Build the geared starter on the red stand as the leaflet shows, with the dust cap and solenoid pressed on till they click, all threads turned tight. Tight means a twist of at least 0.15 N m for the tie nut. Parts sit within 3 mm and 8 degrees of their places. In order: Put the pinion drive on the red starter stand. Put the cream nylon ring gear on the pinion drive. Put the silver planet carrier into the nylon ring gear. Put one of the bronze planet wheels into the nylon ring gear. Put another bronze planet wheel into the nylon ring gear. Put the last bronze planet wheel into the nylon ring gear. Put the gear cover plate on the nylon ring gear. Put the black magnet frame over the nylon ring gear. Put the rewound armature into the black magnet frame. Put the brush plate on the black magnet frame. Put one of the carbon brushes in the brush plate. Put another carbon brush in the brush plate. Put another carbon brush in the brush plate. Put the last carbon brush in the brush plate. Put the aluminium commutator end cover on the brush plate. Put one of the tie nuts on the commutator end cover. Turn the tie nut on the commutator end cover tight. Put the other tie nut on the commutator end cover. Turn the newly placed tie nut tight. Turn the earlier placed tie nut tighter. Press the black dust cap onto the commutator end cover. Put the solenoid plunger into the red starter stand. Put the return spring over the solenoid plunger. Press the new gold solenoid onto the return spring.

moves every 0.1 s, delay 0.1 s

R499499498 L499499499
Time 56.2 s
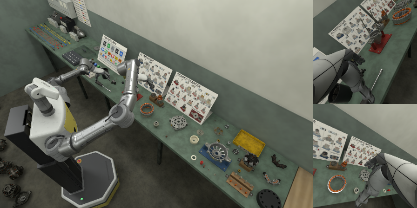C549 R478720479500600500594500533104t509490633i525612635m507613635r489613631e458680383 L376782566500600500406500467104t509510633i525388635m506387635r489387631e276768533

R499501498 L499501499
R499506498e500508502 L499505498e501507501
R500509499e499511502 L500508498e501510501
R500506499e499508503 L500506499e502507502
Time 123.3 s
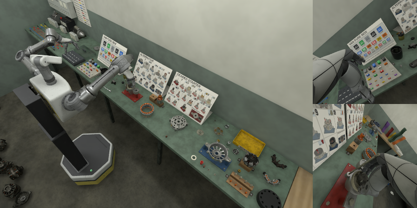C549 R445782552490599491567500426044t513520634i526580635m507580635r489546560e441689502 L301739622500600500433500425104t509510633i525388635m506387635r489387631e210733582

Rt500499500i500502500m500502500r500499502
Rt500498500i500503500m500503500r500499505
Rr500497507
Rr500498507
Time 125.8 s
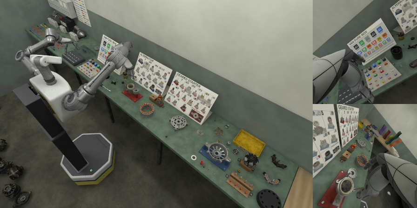C549 R444753553490599491567500426060t511502635i521602637m505555611r489544571e437674495 L301739622500600500433500426104t509510633i525388635m506387635r489387631e210733582

Ri496507498m501496483
Rm500499493
Rm500500496
hold
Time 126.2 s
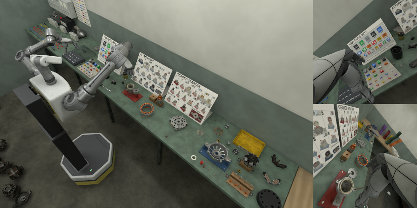C549 R444753553490599491567500426074t509490633i517612634m507547582r489544571e437674495 L301739622500600500433500426104t509510633i525388635m506387635r489387631e210733582

Rm500500499
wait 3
R501487496
R502476492t501505501i500494501
R507479480501498499500t501508501i500490501
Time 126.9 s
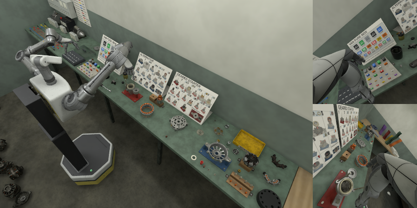C549 R445751552490599491567500425074t509490633i516613634m507547580r489544571e437673494 L301739622500600500433500426104t509510633i525388635m506387635r489387631e210733582

R513489466501497498500t502510501i500489501e509485471
R518501459502497498500t502510500i500490500e513489466
R519511457502497498500t502510499i500490498
R519514456501497498500t502510495i500489494
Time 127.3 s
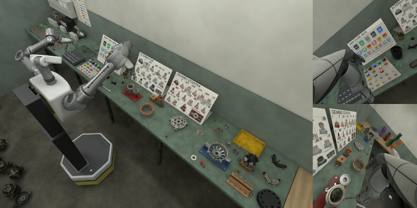C549 R450746540493600493569500428056t510501634i517599635m507547580r489544571e440666481 L301739622500600500433500426104t509510633i525388635m506387635r489387631e210733582

R518514457501497498500t502510492i499490491
R516513461501497498500t503510490i500491491
R514511465501497498500t502510493i500491494
R512508471t502510496i501490497
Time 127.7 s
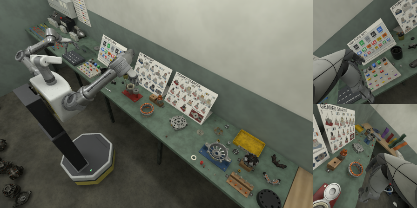C549 R458753520497600496573499432032t514517624i516583625m507547580r489544571e449667461 L301739622500600500433500425104t509510633i525388635m506387635r489387631e210733582

R509506478500499499500t501508499i500497500e504500484
R504504488i501497500
Rt500503500i500498500
R500499499500500500500t498494502i500496499m500500499
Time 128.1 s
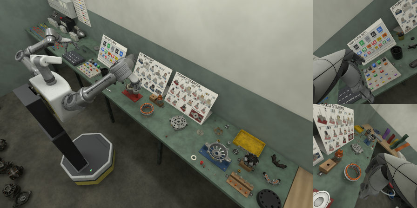C549 R462756513498600496575499433020t516526622i517576624m507547580r489544571e450667456 L301739622500600500433500425104t509510633i525388635m506387635r489387631e210733582

Rt500499500i500499500m500500499
Rt500502499i500499500m500500501
Rt501508498i501496499m500500499r500500499 B500498500
Rt500502499i500499500m500500501r500500501 B500493500
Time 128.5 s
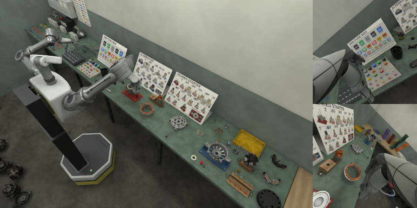C549 R462756513498600496575499433020t515524623i517574623m507547580r489544571e450667456 L301739622500600500433500426104t509510633i525388635m506387635r489387631e210733582

Rt500501500i500501500r500500501 B501488500
Rm500500501 B501483500
B501479500
B502474500
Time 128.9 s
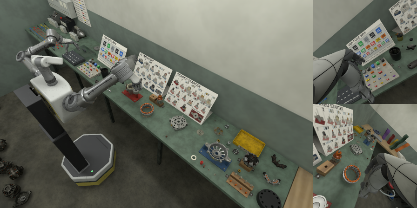C549 R465756510498600496574499433017t516527622i518574623m507547581r489544572e453667453 L305739619500600500433500426104t509510633i525388635m506387635r489387631e214732579

B502469500
B502465500
B502461500
B503456500
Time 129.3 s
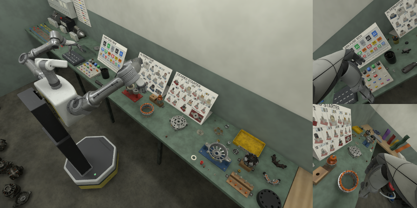C549 R477756501498600496574499433017t516528622i518574623m507547581r489544572e467667442 L317739609500600500433500426104t509510633i525388635m506387635r489387631e227732568

B503453500
B503449499
B503445499
B504443500
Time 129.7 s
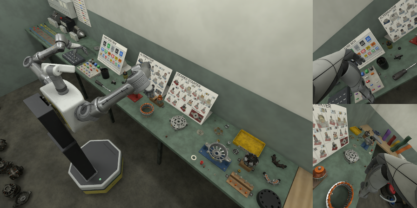C549 R492756489498600496574499433017t516528622i518574623m507547581r489544572e480667431 L332739598500600500433500426104t509510633i525388635m506387635r489387631e240732558

B504440500
B504437500
B504434500
B504432499
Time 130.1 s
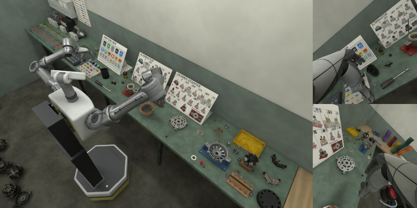C549 R516756470498600496574499433017t516528622i518574623m507547581r489544572e507667410 L355739579500600500433500426104t509510633i525388635m506387635r489387631e267733537

B504431499
B504429500
B504428500
B504427499
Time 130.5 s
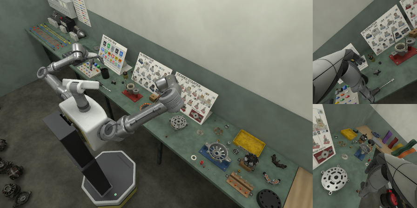C549 R537756453498600496574499433017t516528622i518574623m507547581r489544572e525667396 L377739562500600500433500426104t509510633i525388635m506387635r489387631e285733522

B505426499
B505426500
B505427500
B504427500
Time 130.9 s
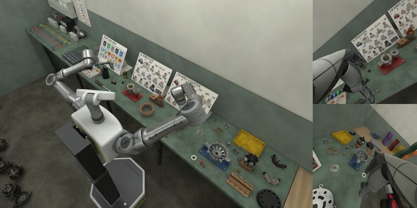C549 R563756432498600496574499433017t516528622i518574623m507547581r489544572e550667375 L403739542500600500433500426104t509510633i525388635m506387635r489387631e311733502

B504427500
B504429499
B504430499
B504432500
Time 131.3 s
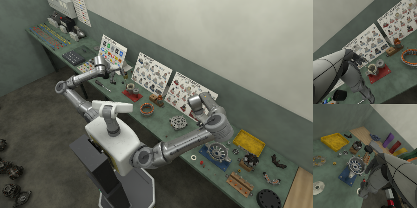C549 R588756412498600496574499433017t516528622i518574623m507547581r489544572e575667355 L428739521500600500433500426104t509510633i525388635m506387635r489387631e336733482

B504434500
B504436499
B504438500
B504442500
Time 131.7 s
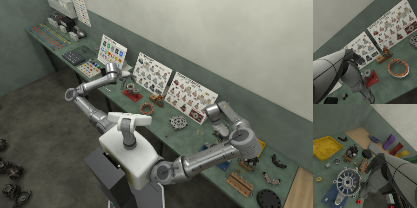C549 R613756391498600496574499433017t516528622i518574623m507547581r489544572e604667332 L454739501500600500433500426104t509510633i525388635m506387635r489387631e365733460

B503445500
B503448500
B503452500
B503456499
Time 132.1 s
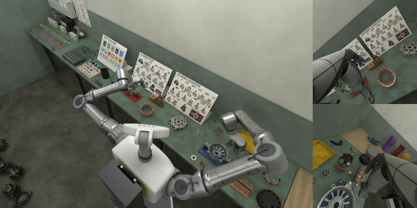C549 R630756378498600496574499433017t516528622i518574623m507547581r489544572e618667321 L470739487500600500433500426104t509510633i525388635m506387635r489387631e379733448

B503459499
B502464500
B502468500
B502473500
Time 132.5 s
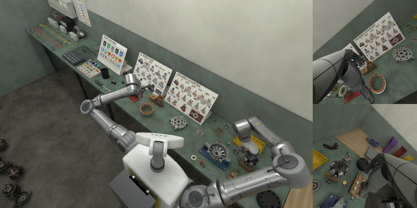C549 R645756366498600496574499433017t516528622i518574623m507547581r489544572e632667309 L485739476500600500433500426104t509510633i525388635m506387635r489387631e393733437

B501477500
B501482500
B501487500
B500492500
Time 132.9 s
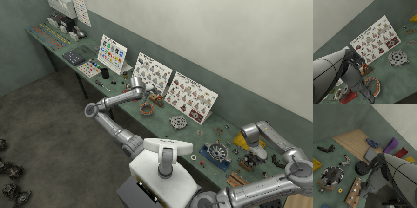C549 R653756360498600496574499433017t516528622i518574623m507547581r489544572e640667303 L493739469500600500433500426104t509510633i525388635m506387635r489387631e401733431

hold
hold
hold
hold
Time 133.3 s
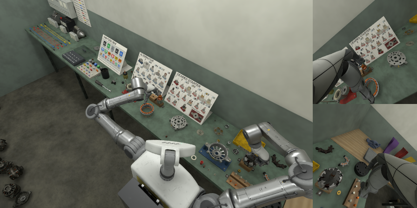C549 R654756358498600496574499433017t516528622i518574623m507547581r489544572e641667301 L494739468500600500433500426104t509510633i525388635m506387635r489387631e403733429

hold
hold
hold
hold
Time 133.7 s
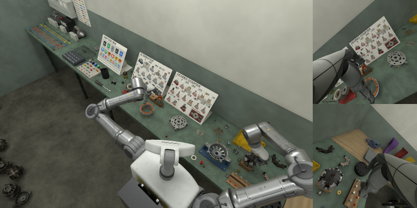C549 R654756359498600496574499433017t516528622i518574623m507547581r489544572e641667302 L494739468500600500433500426104t509510633i525388635m506387635r489387631e403733429

R498511501
R497524503
R496535505
R495541506
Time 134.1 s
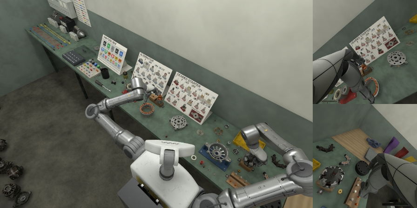C549 R653761360498600496574499433017t516528622i518574623m507547581r489544572e642669305 L494739468500600500433500426104t509510633i525388635m506387635r489387631e403733429

R496544505e506521525
R497547502e506523525
R498548500e507526523
R499547499e507528520
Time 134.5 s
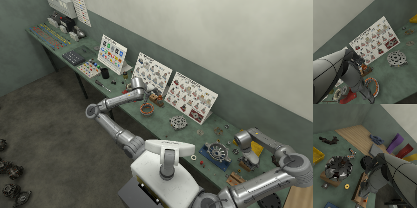C549 R651781362498600496574498433017t516528622i518574623m507547581r489544572e645678315 L494739469500600500433500426104t509510633i525388635m506387635r489387631e403733429

R500544498e506528518
R500539498e508530512
R500530499e510529504
R500522498e507523503
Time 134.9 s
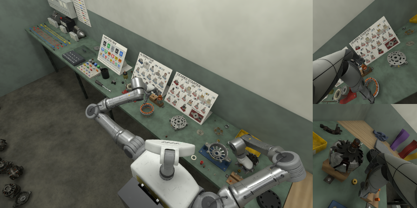C549 R651800362498600496574499433017t516528622i518574623m507547581r489544572e648691323 L494739469500600500433500426104t509510633i525388635m506387635r489387631e403733429

R500512498
hold
hold
hold
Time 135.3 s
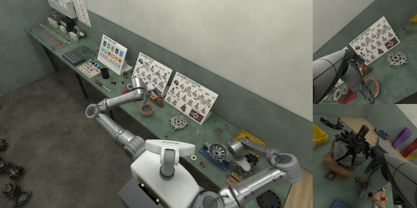C549 R651807362498600496574499433017t516528622i518574623m507547581r489544572e650697324 L494739468500600500433500426104t509510633i525388635m506387635r489387631e403733429

R502505501
R504512503
R503513502
R501511501
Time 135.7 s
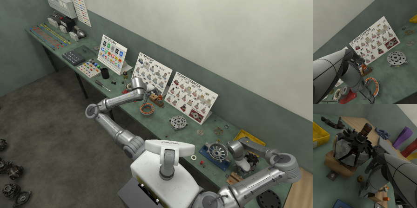C549 R652809363498600496574499433017t516528622i518574623m507547581r489544572e650699325 L494739468500600500433500426104t509510633i525388635m506387635r489387631e403733429

hold
R500501499
hold
Rt500503500i500497500
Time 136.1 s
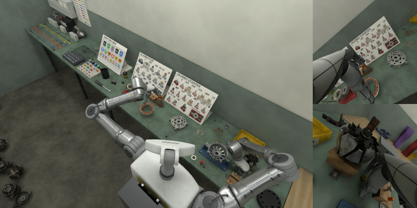C549 R652812364498600496574499433017t516528622i518574623m507547581r489544572e650701326 L494739469500600500433500426104t509510633i525388635m506387635r489387631e403733429

Rt501505500i500496500
Ri500496500
Rt501505500i501496500
Rt501505500i501496500
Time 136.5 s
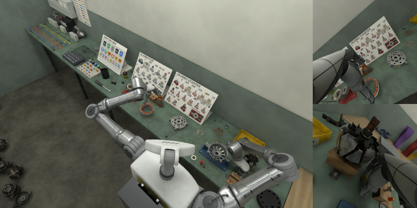C549 R652812364498600496574499433011t517532622i518571623m507547580r489544572e650701326 L494739469500600500433500426104t509510633i525388635m506387635r489387631e403733429

Rt501505500i501496500
Rt501505500i500496500
Rt500499500i499500500
Rt500503499i500496499m500500499r500500499
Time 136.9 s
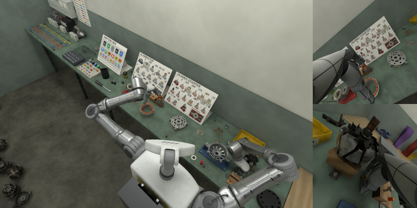C549 R652812364498600496574499433004t517537622i518567624m507547580r489544572e650701326 L494739468500600500433500426104t509510633i525388635m506387635r489387631e403733429

Rt500504498i501495498m500500497r500500497
Rt500505499m500500496
R500499498r500500497
Rt500505499m500500497r500501497
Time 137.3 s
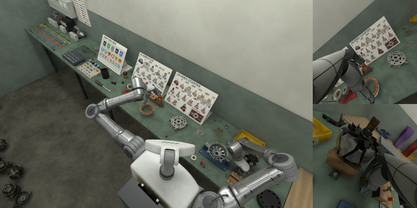C549 R652812364498600496574499433004t517537622i519566623m507547578r489544569e650701326 L494739468500600500433500426104t509510633i525388635m506387635r489387631e403733429

R500498499t500506498m500500497
Rt500506498m500500497r500501497
R500498499t500505498m500500497r500501497
R500498499t500505498i500495498m500500497
